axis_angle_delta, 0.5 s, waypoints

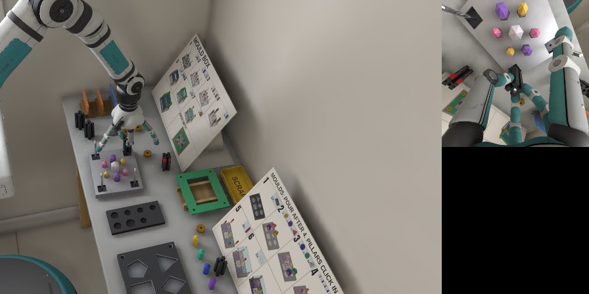R 524 184 89, 0 0 -100, 7 100 0, 21, tips 0 -19 146, 98 -32 141, 10 15 146, -11 16 146, -91 -29 144. Base. Camera 204 -952 1335, 36 60 -72, 92 -36 15

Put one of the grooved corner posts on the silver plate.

position: -0.1 0.0 -1.9; gripper: 0.7; thumb: 0.0 1.5 -0.9; index: 0.2 -0.1 -0.2; middle: -0.3 -1.4 -0.7; ring: 0.5 -1.2 -0.6; little: 0.2 0.0 0.1
base: 0.0 0.0 0.0
